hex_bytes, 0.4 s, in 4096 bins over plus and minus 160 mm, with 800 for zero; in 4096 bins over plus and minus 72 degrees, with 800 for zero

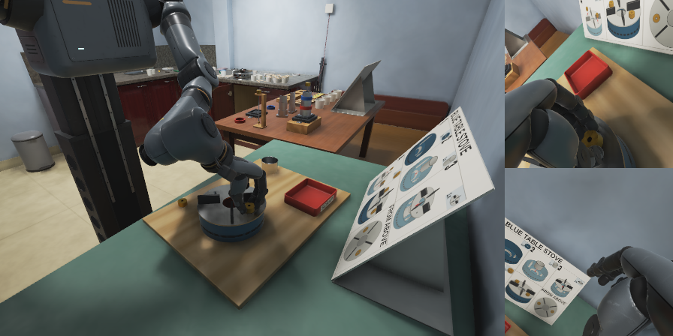R 69 -133 502, 0 100 0, 83 0 -56, 96, tips 17 -13 122, 29 106 123, 6 107 125, -18 107 121. L -12 339 453, 0 100 1, -75 1 -67, 15, tips 17 -32 122, 25 -65 124, 6 -63 123, -14 -43 56. Camera 424, 0 47 88, 100 1 0

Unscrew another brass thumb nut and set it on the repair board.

8028008008008008000008008008008008008008008008008008008007FF7F48008018027DBC8A7D78B582980F77C81B80079681D800800800
